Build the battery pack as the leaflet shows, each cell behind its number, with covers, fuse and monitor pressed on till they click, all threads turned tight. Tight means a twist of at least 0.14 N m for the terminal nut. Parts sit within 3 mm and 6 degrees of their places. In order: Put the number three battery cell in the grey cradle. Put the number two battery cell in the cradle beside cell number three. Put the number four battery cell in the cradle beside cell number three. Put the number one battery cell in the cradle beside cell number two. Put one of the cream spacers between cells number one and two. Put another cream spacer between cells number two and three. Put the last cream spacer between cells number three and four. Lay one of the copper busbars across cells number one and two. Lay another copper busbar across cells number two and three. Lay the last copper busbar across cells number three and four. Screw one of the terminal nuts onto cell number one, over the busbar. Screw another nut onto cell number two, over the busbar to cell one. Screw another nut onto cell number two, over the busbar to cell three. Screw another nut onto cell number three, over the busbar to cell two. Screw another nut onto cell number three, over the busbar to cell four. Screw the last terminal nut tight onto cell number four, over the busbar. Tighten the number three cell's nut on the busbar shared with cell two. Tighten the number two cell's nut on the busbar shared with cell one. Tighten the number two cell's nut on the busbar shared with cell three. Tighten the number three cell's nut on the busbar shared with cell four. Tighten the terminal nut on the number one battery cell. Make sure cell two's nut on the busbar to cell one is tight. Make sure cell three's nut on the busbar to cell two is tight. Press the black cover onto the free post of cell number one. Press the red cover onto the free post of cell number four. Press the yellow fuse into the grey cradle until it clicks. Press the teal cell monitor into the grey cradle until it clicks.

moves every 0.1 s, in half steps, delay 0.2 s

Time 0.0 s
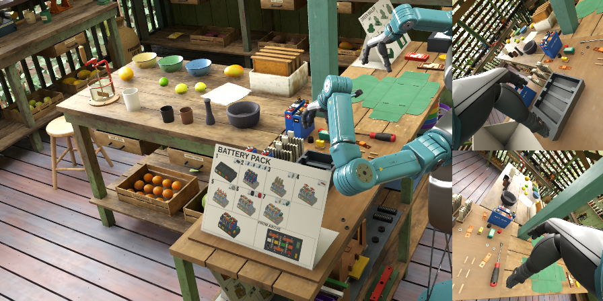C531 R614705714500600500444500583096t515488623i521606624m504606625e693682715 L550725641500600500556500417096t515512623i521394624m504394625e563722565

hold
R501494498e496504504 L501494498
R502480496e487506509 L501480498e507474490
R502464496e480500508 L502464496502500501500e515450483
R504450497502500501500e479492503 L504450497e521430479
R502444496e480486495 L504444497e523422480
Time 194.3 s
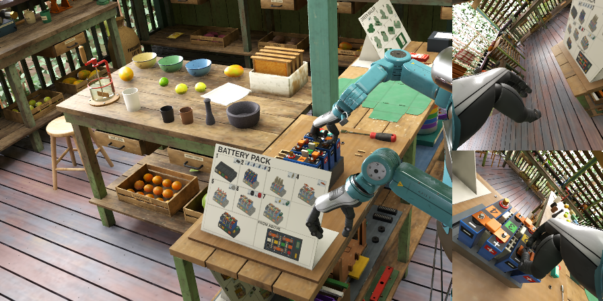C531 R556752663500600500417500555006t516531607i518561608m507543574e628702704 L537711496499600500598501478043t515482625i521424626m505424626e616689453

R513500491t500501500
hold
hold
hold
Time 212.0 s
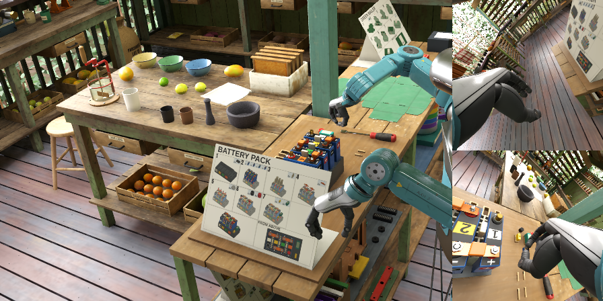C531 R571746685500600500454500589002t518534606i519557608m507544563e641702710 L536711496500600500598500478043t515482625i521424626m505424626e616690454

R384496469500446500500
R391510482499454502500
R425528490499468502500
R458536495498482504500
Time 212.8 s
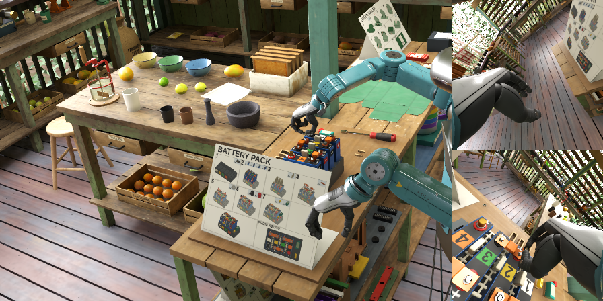C531 R540747674500600500417500555002t518534606i519557608m507544563e624701701 L536711496500600500598500478043t515482625i521424626m505424626e616690453

hold
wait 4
R503514504498504499500
R504528504496506500500
R504528502e504506504
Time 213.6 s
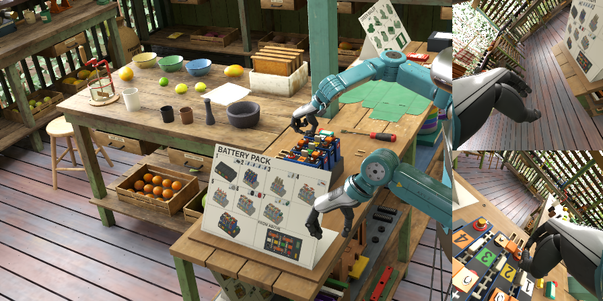C531 R541747675499600500417500556002t518534606i519557608m507544563e624701701 L536711496500600500598500478043t515482625i521424626m505424626e616690453

R500518500
R500508500
hold
hold
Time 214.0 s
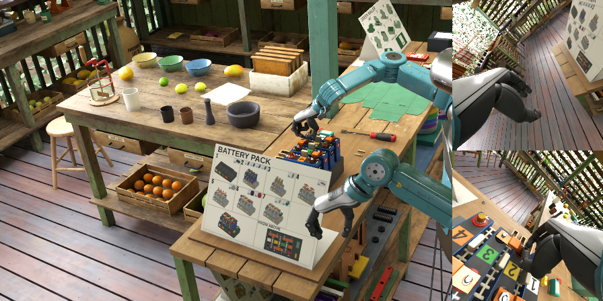C531 R541751675499600498418500558002t518534606i519557608m507544563e624702701 L536711496500600500598500478043t515482625i521424626m505424626e616690454

Rt500504498m500501500
Rt500501499i500498499m500501500
Rt500499500i500501500m500499500
Rt500498500m500499500
R500504500501500498500i500502500
R498506499504498497500
R497506496505494498500
R486504493
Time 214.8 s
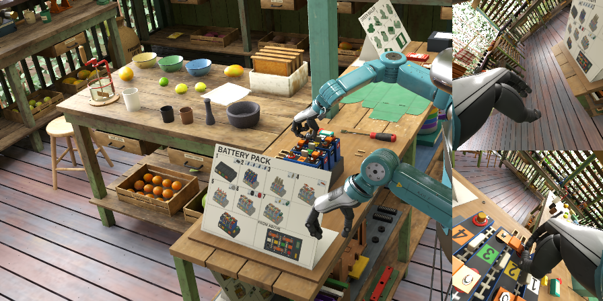C531 R541752675499600498418501558004t517532606i519559608m507544563e624703701 L536711496500600500598500478043t515482625i521424626m505424626e616690454

R479502488
R493500483
R514500485
R530500508
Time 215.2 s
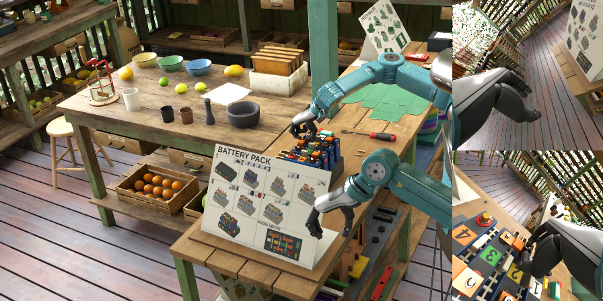C531 R539753674500600500417500555006t517531606i518560608m507544563e622703700 L536711496500600500598500478043t515482625i521424626m505424626e616690454

R531498533
R512500539t500501500
R489502526i500496499
R470500494i500499499m500500503
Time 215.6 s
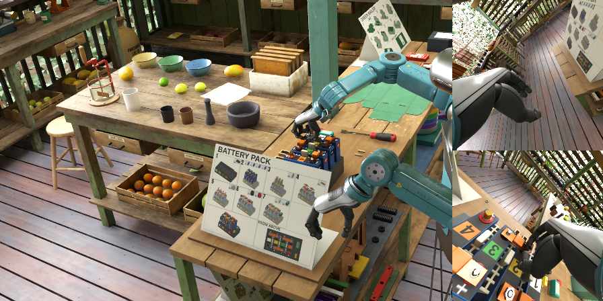C531 R543752675500600500417500555007t517532606i518563609m507544563e625703702 L536711496500600500598500478043t515482625i521424626m505424626e616690453

R468500466t500501500i500501500e464488473
R489500459m500500504e479488483
R510498471t505502499e497492496
R524502505e520504514
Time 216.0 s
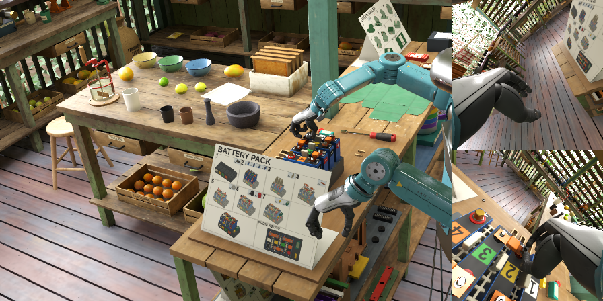C531 R540753676501600500417501556005t514532607i518560608m507544565e623703700 L536711497500600500598500478043t515482625i521424626m505424626e616690454

R531500533t501501500e533506523
R512500539m500499501
R489502526t499500500i500497499
R469500491m500500502
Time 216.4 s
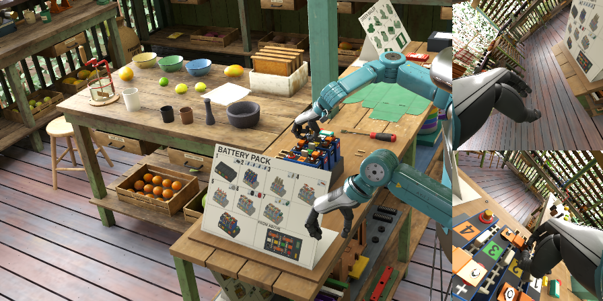C531 R543752675500600500417500555005t518533606i518563609m507544567e625703702 L536711496500600500598500478043t515482625i521424626m505424626e616690453

R469500464m500500502
R488500461m500500503
R509500473t505502499
R526500506
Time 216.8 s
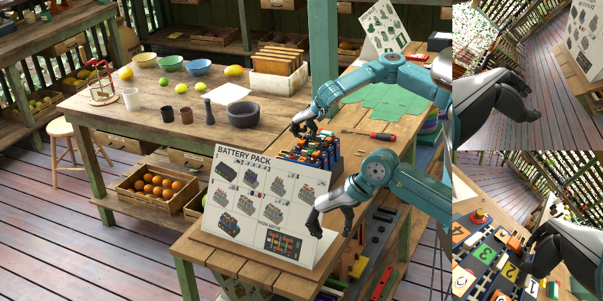C531 R540753675501600500417501556005t514532607i518560608m507543569e623703700 L536711497499600500598500478043t515482625i521424626m505424626e616690453

R531498533t501501500
R512498539
R489502526t499500500e502498501
R470500492e477494484
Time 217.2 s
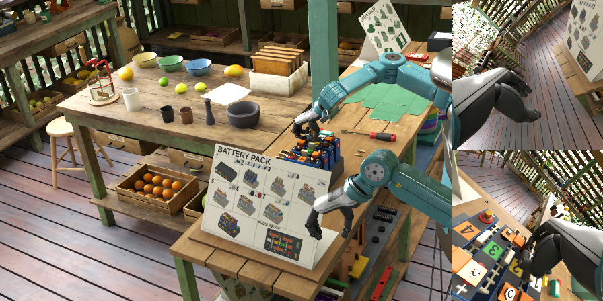C531 R543753675500600501417500555005t518534606i518563609m507543571e625703702 L536711496500600500598500478043t515482625i521424626m505424626e616690453

R469500464m500500501e465494476
R489500459e478496485
R509500473t505502499e496494496
R526500506
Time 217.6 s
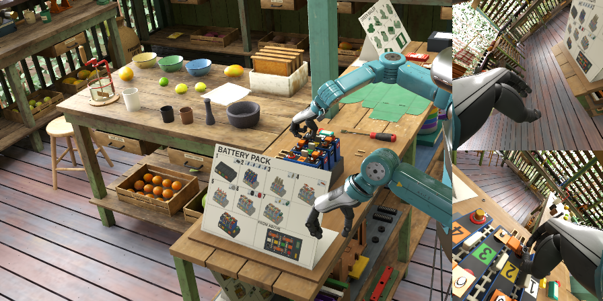C531 R540753675501600500417500556005t514532607i518560608m507543571e623703700 L536711497500600500598500478043t515482625i521424626m505424626e616690454

R531500533
R512500539t499500500
R489502526t499500500i500497498
R470500492i500499499m500500501
